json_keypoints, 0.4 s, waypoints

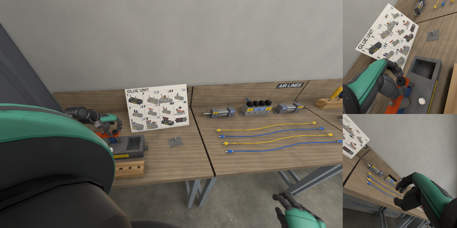R 364 -168 185, 70 11 -71, 65 31 69, 19, tips 15 30 124, 24 64 125, 6 64 125, -10 40 66, -22 39 59. L 277 560 162, -1 1 -100, -100 -4 1, 30, tips 14 -23 124, 24 -68 125, 5 -69 125, -10 -41 57, -22 -41 51. Base. Head 34 40. Camera 72 48 667, 63 44 -64, 56 -83 0
{"right": {"points": [280.5, -181.1, 269.3, 351.5, -174.4, 170.9, 377.2, -162.3, 198.2], "thumb": [15.0, 29.6, 124.2], "index": [23.9, 63.8, 124.9], "middle": [6.5, 64.1, 125.3], "ring": [-9.8, 40.1, 66.2], "little": [-21.5, 39.4, 59.2]}, "left": {"points": [277.9, 558.9, 282.5, 251.5, 558.7, 162.8, 301.8, 560.9, 162.2], "thumb": [13.9, -23.2, 123.7], "index": [23.7, -68.0, 124.9], "middle": [5.3, -69.1, 125.0], "ring": [-10.1, -41.4, 57.2], "little": [-21.6, -41.0, 51.4]}, "base": [0.0, 0.0, 0.000], "head": [0.600, 0.691]}

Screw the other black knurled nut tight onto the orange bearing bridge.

{"right": {"points": [281.4, -180.7, 269.1, 352.2, -174.1, 170.5, 378.2, -161.9, 198.0], "ring": [-9.9, 40.0, 65.9], "little": [-21.5, 38.9, 59.2]}, "left": {"points": [278.7, 560.8, 283.8, 263.1, 539.9, 163.8, 293.4, 582.2, 163.8], "thumb": [15.2, -24.3, 123.8], "index": [23.7, -69.9, 124.8], "middle": [6.4, -69.1, 125.0], "ring": [-10.0, -40.1, 63.6], "little": [-20.9, -39.0, 58.9]}, "base": [0.0, 0.1, 0.000], "head": [0.599, 0.691]}
